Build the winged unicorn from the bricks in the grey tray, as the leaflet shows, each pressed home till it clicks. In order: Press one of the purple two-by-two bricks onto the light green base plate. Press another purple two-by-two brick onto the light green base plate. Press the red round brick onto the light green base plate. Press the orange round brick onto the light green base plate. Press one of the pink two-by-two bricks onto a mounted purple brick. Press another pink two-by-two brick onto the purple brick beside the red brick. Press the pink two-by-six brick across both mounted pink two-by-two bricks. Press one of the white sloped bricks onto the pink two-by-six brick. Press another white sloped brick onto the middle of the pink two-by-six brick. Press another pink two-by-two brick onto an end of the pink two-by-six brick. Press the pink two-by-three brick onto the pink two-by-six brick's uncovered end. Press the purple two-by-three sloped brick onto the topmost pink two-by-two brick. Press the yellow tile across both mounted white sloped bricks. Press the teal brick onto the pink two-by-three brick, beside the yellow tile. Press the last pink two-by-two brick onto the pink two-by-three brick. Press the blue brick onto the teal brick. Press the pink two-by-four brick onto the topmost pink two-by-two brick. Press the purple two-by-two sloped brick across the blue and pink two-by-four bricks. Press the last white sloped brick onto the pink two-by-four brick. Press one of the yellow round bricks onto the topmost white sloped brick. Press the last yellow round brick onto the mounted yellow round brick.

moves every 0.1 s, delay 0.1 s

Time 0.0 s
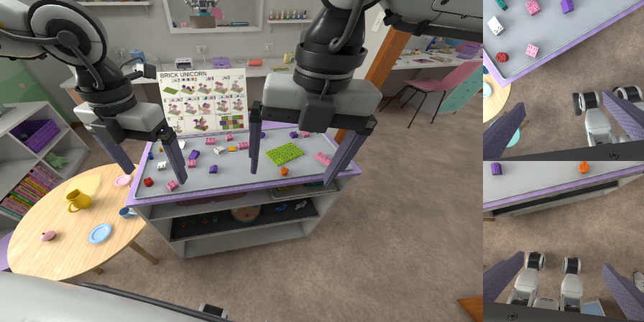C546 R519561304500600500598500480128e589504277 L445574315500600500598500480128e382493277 E512546

hold
B499500504
B496500513
B494500518
B496500513
B499500509
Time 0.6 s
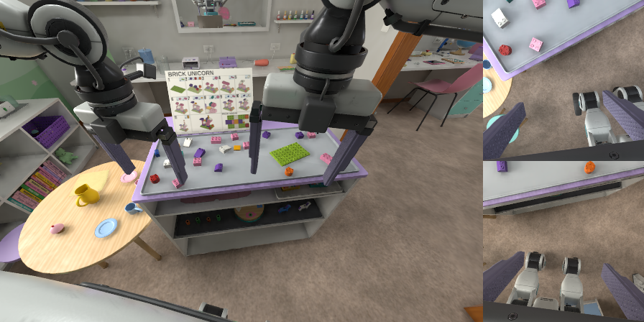C546 R519561304500600500598500480128e589504278 L445574315500600500598500480128e382493277 E512546

B501500513
B502500525
B502500537
L499500500 B502500548
R499500500 L499500500 B502500557
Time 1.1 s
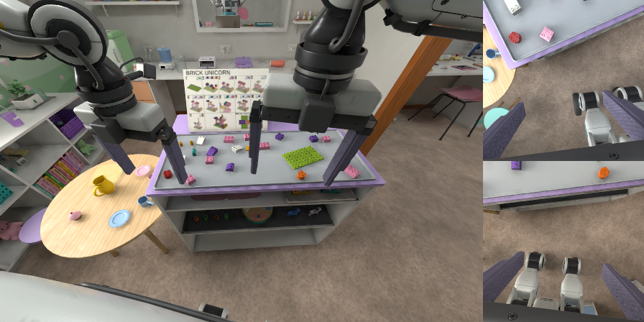C546 R519561304500600500598500480128e590504276 L445574315500600500598500480128e383493279 E512546

B502500565
R499500500 L499500499 B502500571
B503500574
B503500576
B503500576
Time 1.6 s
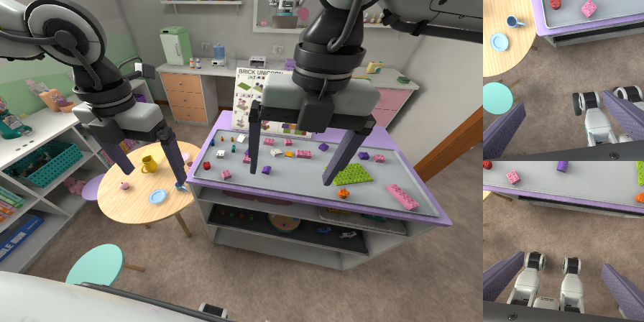C546 R519561304500600500598500480128e588504277 L445574315500600500598500480128e381493277 E512546

B503501574
B503501570
B503500564
B502500556
B502500546
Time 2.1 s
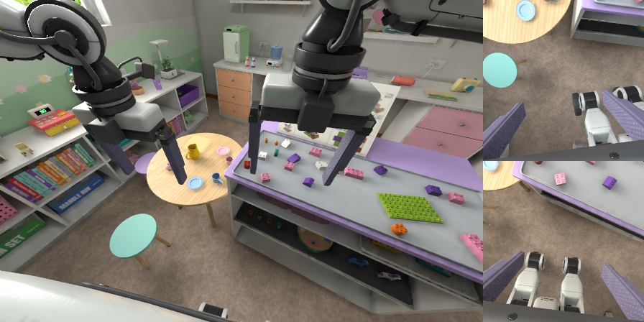C546 R519561304500600500598500480128e588504278 L445574315500600500598500480128e381494277 E512546

B501500536
L501500501 B501500525
R501500500 B501500512
B504500503
R501500500 B514500499
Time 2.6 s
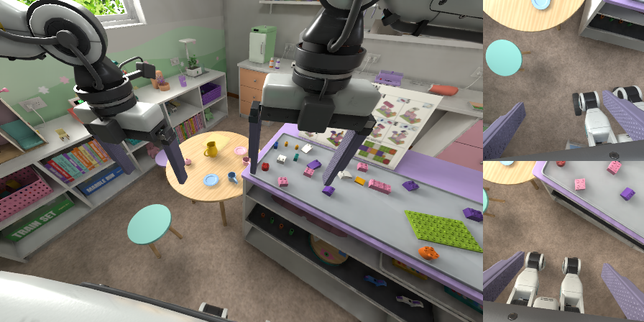C546 R519561304500600500598500480128e589504278 L445574315500600500598500479128e382493277 E512546

B528500499
B542500499
B552500499
B558500499
B560500500
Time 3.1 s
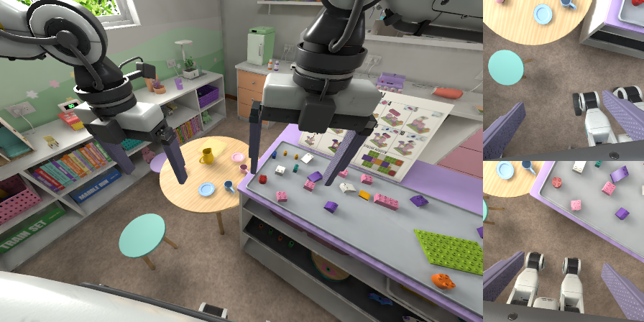C546 R519561304500600500598500480128e589504277 L445574315500600500598500480128e382493277 E512546

B559500500
B554500499
B545500499
B533500500
B520500500
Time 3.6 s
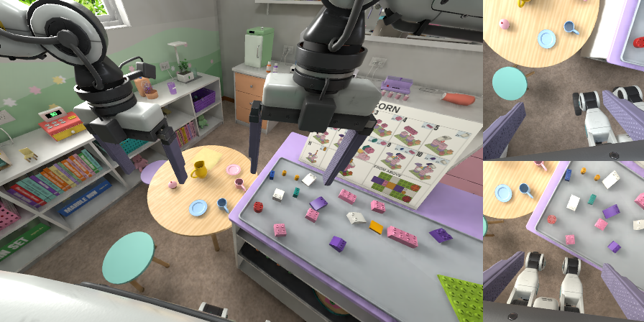C546 R519561304500600500598500480128e589504277 L445574315500600500598500480128e382493276 E512546

hold
hold
hold
hold
hold
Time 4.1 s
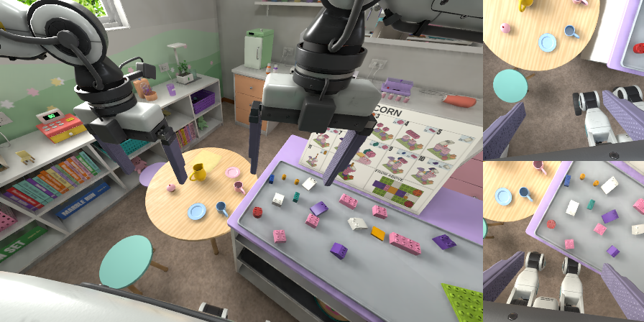C546 R519561304500600500598500480128e589504278 L445574315500600500598500480128e382493277 E512546

hold
hold
E496500
E478497
E447494
E413490
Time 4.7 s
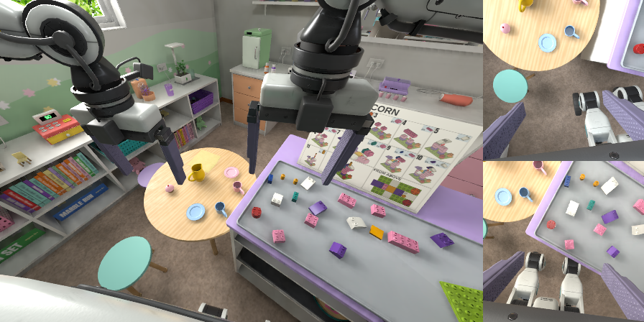C546 R516561305500600500599500484128e586504282 L441574312500600500599500484128e380493271 E509545

E386487
E372486
E375486
E393488
E426492
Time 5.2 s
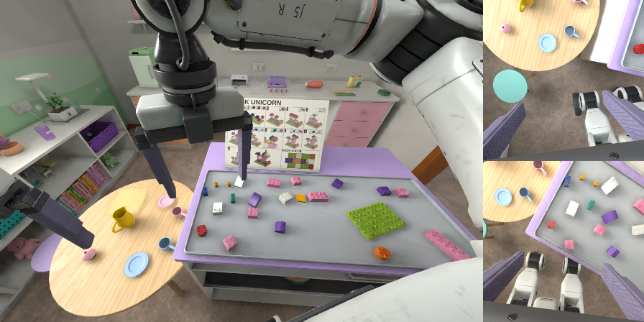C542 R470562303500600500590500544128e542505324 L405575266500600500590500544128e378495197 E474541

hold
hold
hold
hold
hold
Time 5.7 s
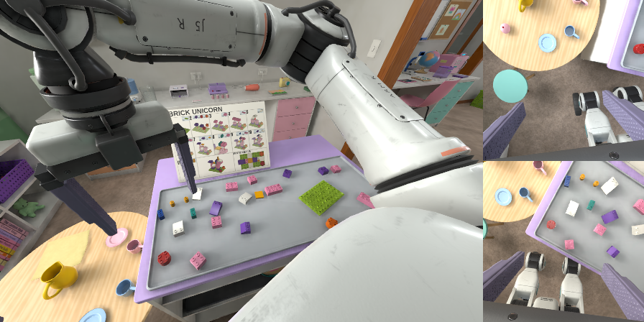C540 R457563296500600500580500560128e523506331 L400576247500600500580500560128e387495174 E463540

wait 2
R502505502500501500460
R506510505500502500460
R514514514500505500460
R523515524500508500500
R533515534500512500460
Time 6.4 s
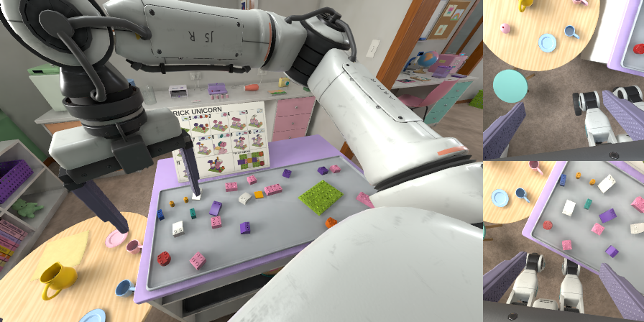C540 R461567300500600500583500556099e530509335 L400576247500600500580500560128e387495174 E463540

R540516541500514500460
R544518543500515500460e556514508
R544518544500516499460
R544518544500516499472
R544519545500516499500
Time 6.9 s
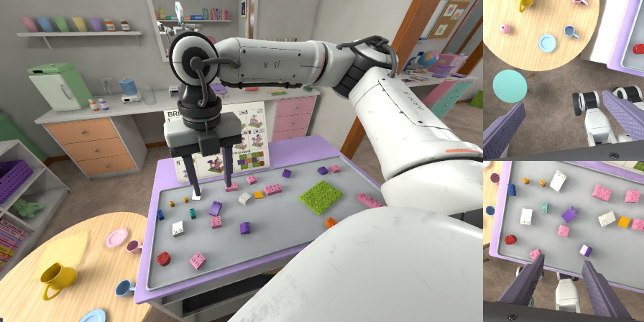C540 R481576320499600500594501534052e554516338 L400576247500600500580500560128e387495174 E463540

R544519545501516499500
R543520545501516499500
R543521545501516500500e540513486
R544522544500516500500
R544521544500516500500
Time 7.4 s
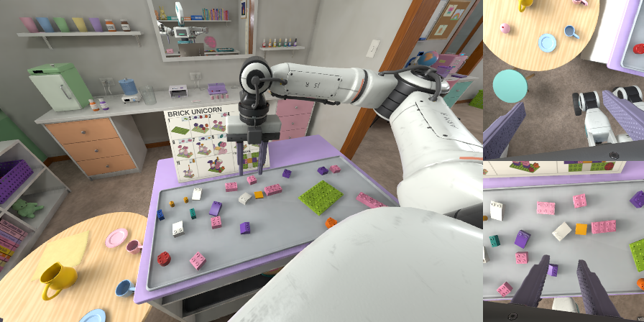C540 R508588347499600500600501501046e583527332 L400576247500600500580500560128e387495174 E463540

R543522545501516499500
R543523545501516499500
R543525544501515499500
R543530544501515500500
R541535543501515500500
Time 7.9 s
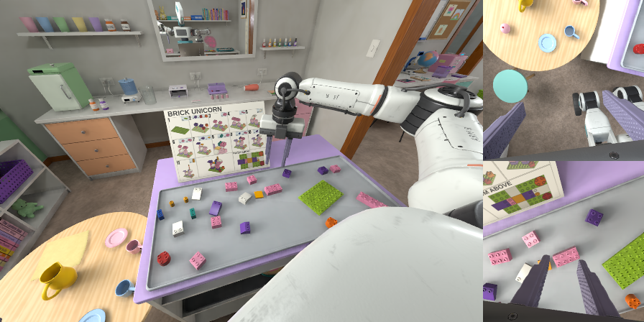C540 R532601372500600499596500471046e592534327 L400576247500600500580500560128e387495174 E463540

R535536537501513500500e498505501
R527533529501510500500e495503503
R516524518501506499500
R507514509501503499500
R501506503
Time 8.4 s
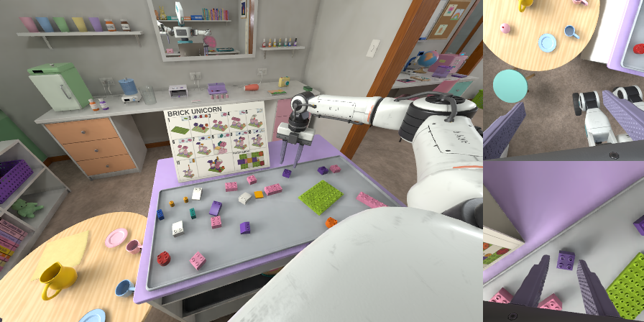C540 R547617387500600499589499454046e590536328 L400576247500600500580500560128e387495174 E463540

hold
R499500500
hold
hold
R499501495
R499502491
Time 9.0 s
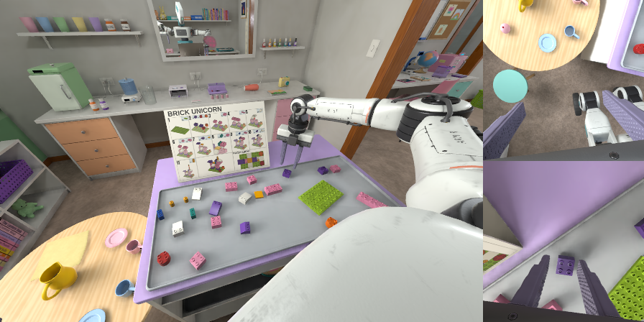C540 R547618387500600500588500453046e591536328 L400576247500600500580500560128e387495174 E463540

R500504491
R499505493500501500500
R499504496
hold
hold
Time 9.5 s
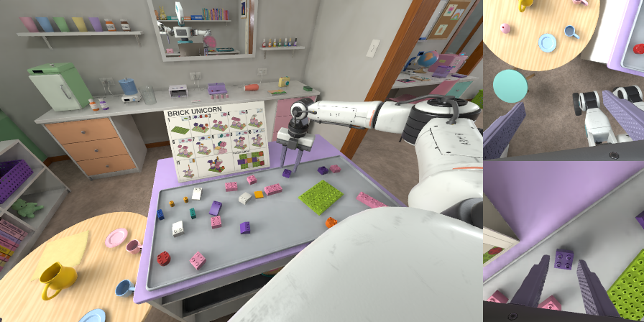C540 R547620384500600500588500453046e593536326 L400576247500600500580500560128e387495174 E463540

hold
R501505500
R501510500
R500513500
R500513500
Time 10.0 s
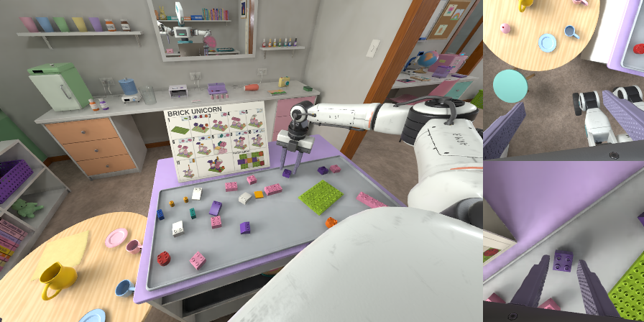C540 R547624383500600500588500453046e592537327 L400576247500600500580500560128e387495174 E463540

R500511500
R500507500
hold
hold
R500500500500500500460
R500500500500500500460
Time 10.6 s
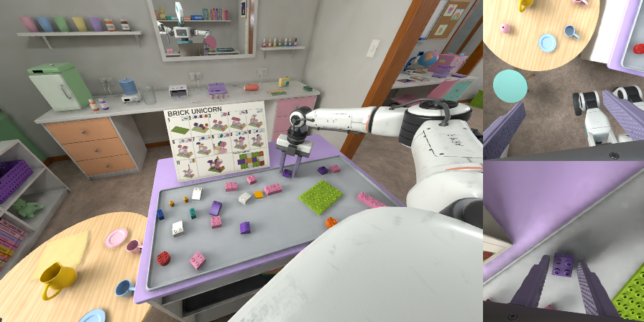C540 R547627383500600500588500453046e592538327 L400576247500600500580500560128e387495174 E463540

R500500500500500500460
R500500500500500500462
hold
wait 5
R501491500
R503481498500501500500
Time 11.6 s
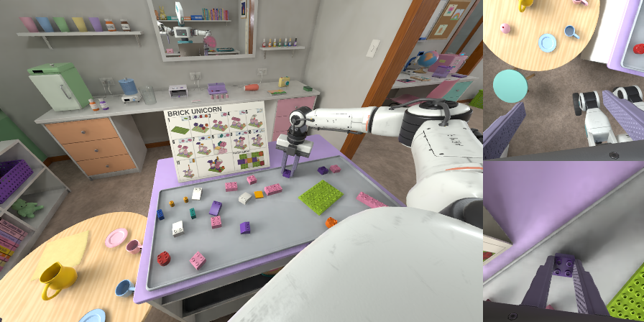C540 R547626383500600500588500453031e592538327 L400576247500600500580500560128e387495174 E463540

R511471492500504501500
R523468486500508500500
R536477478500513500500
R546490472499516500500
R551498469499518500500
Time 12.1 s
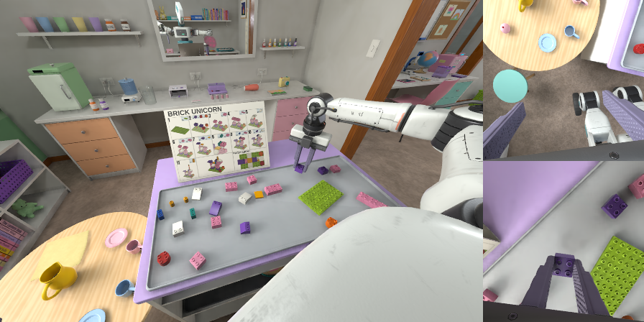C540 R562613374500600501578501437031e606537314 L400576247500600500580500560128e387495174 E463540

R552502468499519500500
R545509472499516500500e523507460
R535515478499512500500
R521516487500508499500
R511513493500504499500
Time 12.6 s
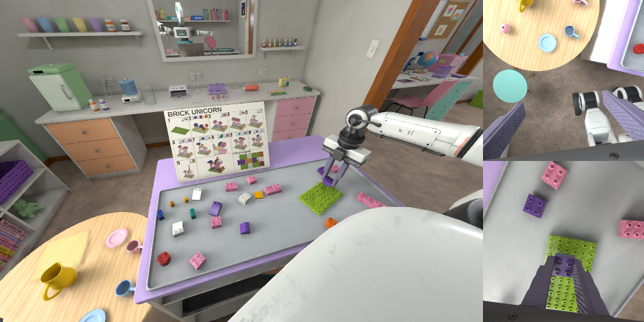C540 R583618361499600500559500419031e617540297 L400576247500600500580500560128e387495174 E463540

R504506497
hold
R500500500
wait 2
R499503501
R499506501
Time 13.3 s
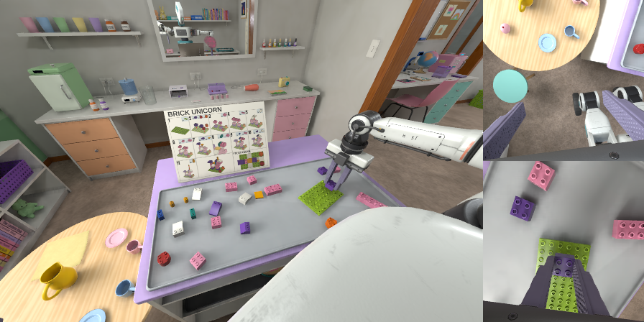C540 R584621360500600500558500418031e618540295 L400576247500600500580500560128e387495174 E463540

R500506501
R500505500
R500505500
R500505500
R500505500
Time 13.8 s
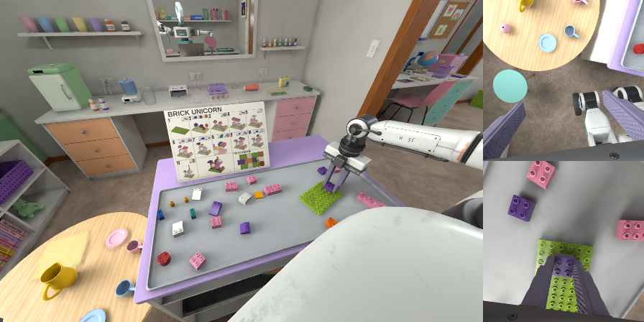C540 R584624361500600500558500418031e618540295 L400576247500600500580500560128e387495174 E463540

R500504500
R500505500
R500506500
R500508500
R500509500
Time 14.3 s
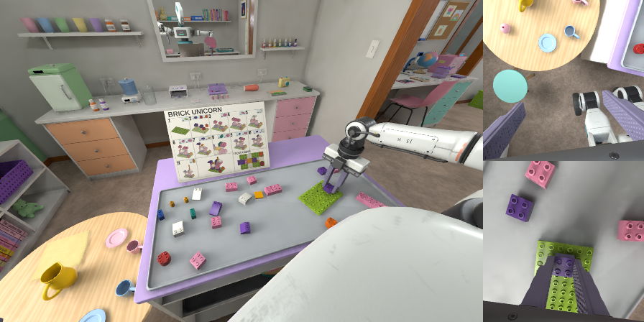C540 R584626361500600500558500418031e618540296 L400576247500600500580500560128e387495175 E463540

R500507499
hold
hold
R500504500
R500501500500500500510
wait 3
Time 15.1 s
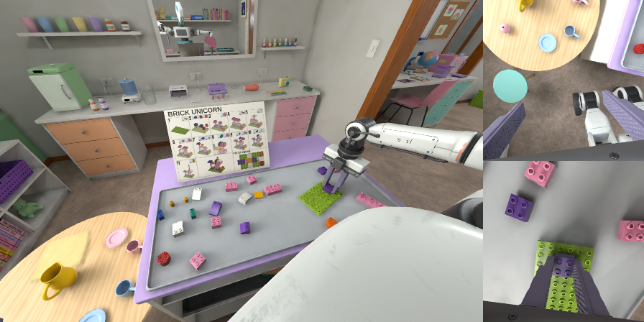C540 R584626361500600500558500418031e618539296 L400576247500600500580500560128e387495174 E463540

hold
hold
hold
hold
R500489500
R500479502500501500505
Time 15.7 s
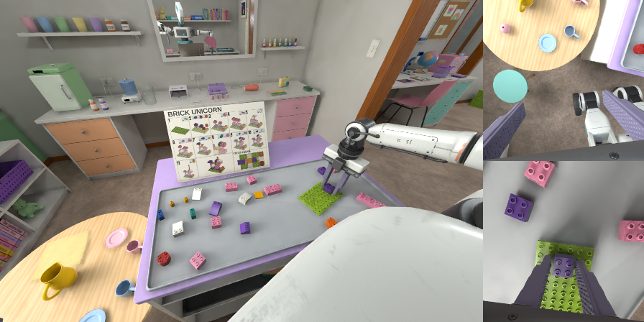C540 R584624360500600500558500418041e618539295 L400576247500600500580500560128e387495174 E463540

R501477508500502500500
R503480517500504500500
R505488532500509500500
R508496545500512500500
R508501549499512500500
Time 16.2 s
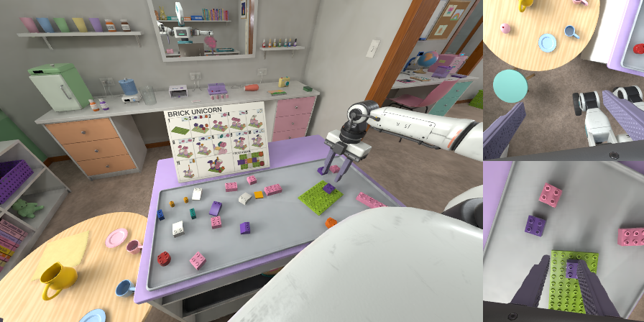C540 R586616371500600500549500413046e615539300 L400576247500600500580500560128e387495174 E463540

R508503545500511500500
R506504530501508500500
R504505516501505499500
R502504506
hold
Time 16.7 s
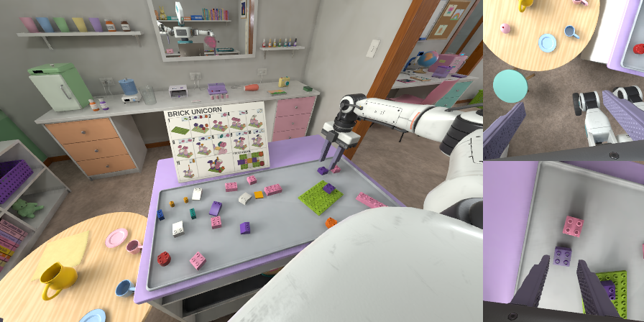C540 R589618388500600499535499406046e605537316 L400576247500600500580500560128e387495174 E463540

hold
hold
R499507501
R499514501
R500518500
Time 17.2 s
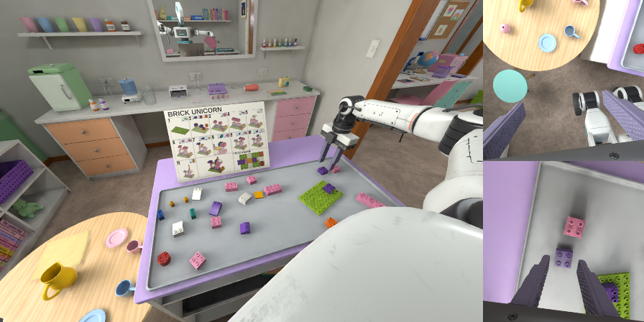C540 R589621388500600500535500406046e604537316 L400576247500600500580500560128e387495174 E463540

R500519500
R499515500
R500509500
hold
R500501500
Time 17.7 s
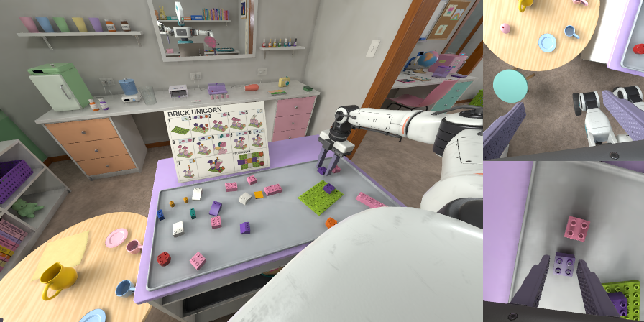C540 R589627388500600500535500406046e603538318 L400576247500600500580500560128e387495174 E463540

R500500500500500500460
R500500500500500500460
R500500500500500500460
hold
R500500500500500500460
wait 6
R499491499
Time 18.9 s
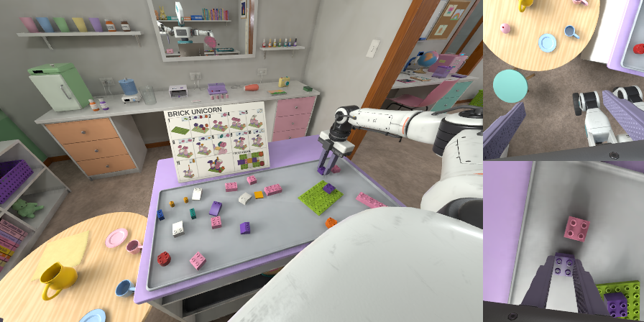C540 R589627388500600500535500406031e603538318 L400576247500600500580500560128e387495174 E463540

R498482496500499500500
R494474488500497500500
R490470478500496500500
R484476465500493500500e520503473
R479486454499491501500e520506470
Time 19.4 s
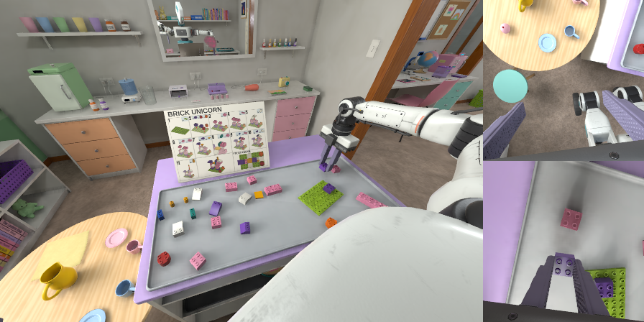C540 R586617383500600501539500408031e608537312 L400576247500600500580500560128e387495174 E463540

R476495449499490501500e518507470
R475502448499490500500e516505471
R478513454499491500500e511503478
R483522464498493501500e507502485
R489521477498496501500
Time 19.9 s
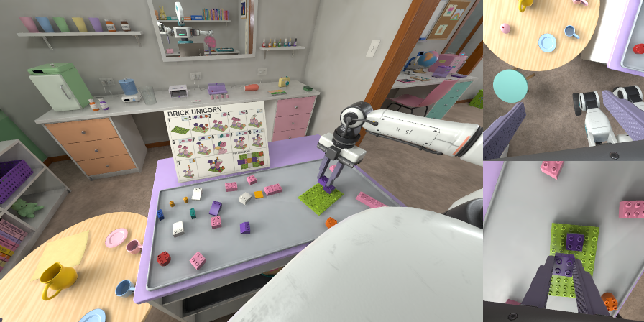C540 R574615358501600501555501416031e617540296 L400576247500600500580500560128e387495174 E463540

R494515488
hold
R500502499
hold
hold
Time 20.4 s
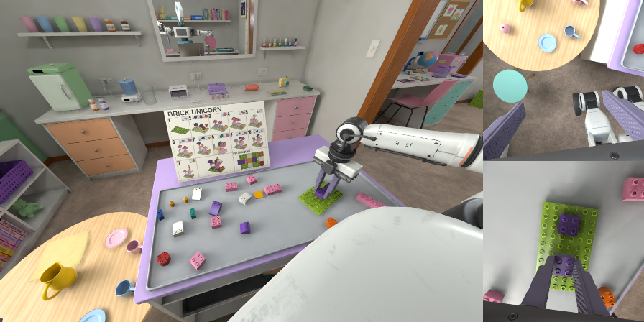C540 R571622351500600500557500418031e618540294 L400576247500600500580500560128e387495174 E463540

hold
R500502501
R499505501
R499505501
R500505500
R500504500
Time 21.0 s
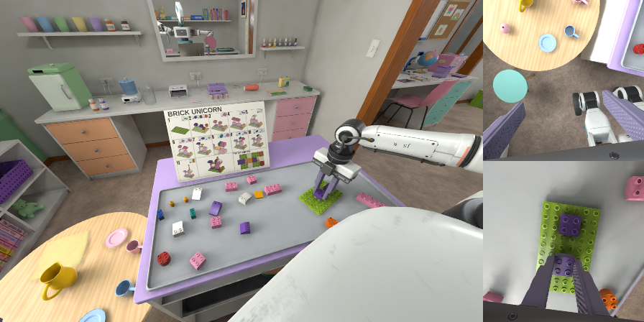C540 R571623351500600500557500418031e618540295 L400576247500600500580500560128e387495174 E463540

R500504500
R501505500
R501507499
R501509499
R501511499
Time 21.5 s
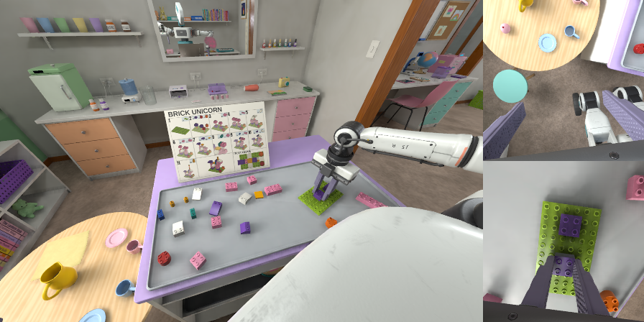C540 R571625352500600500557500418031e618540296 L400576247500600500580500560128e388495175 E463540

hold
hold
R501505500
R500500500
R500498499
hold
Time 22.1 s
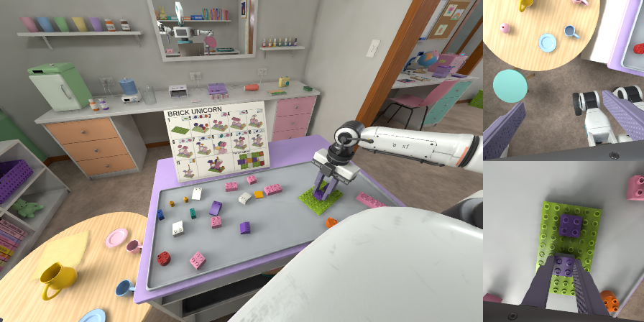C540 R571624351500600500557500418031e618539295 L400576247500600500580500560128e387495174 E463540

hold
R501500500
R501502500
R500503500
R500504500
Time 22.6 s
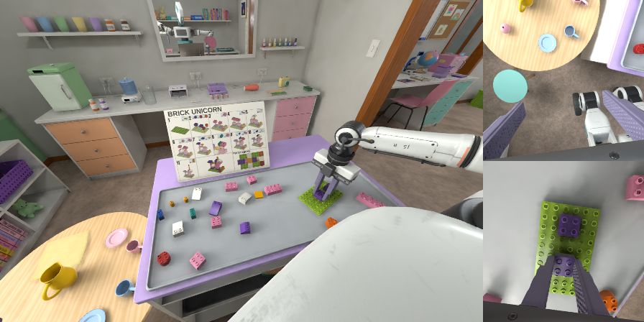C540 R571625351500600500557500418031e618539295 L400576247500600500580500560128e387495174 E463540

R501506499
R501508499
R501509499
hold
hold
hold
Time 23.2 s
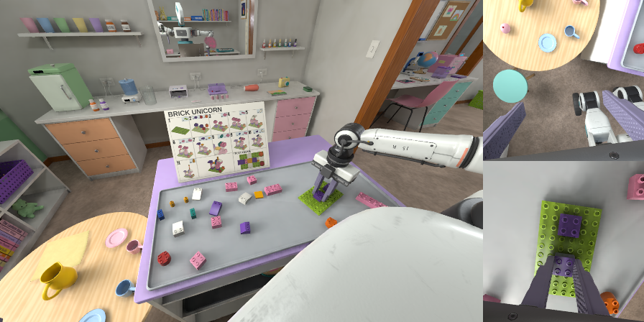C540 R571626352500600501558501418031e618539296 L400576247500600500580500560128e387495175 E463540

R500504500
R500501500499500500510
hold
hold
hold
hold
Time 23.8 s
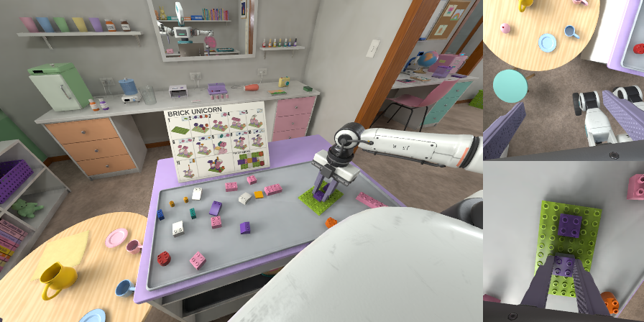C540 R571626351500600500558500418041e618539295 L400576247500600500580500560128e387495174 E463540

hold
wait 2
R500490500 L498498498500499500500
R499480500500500500505 L494496493500496500500
R493476498e501505497 L485498483500490500500
R484477495e499505502 L476501472500484500500
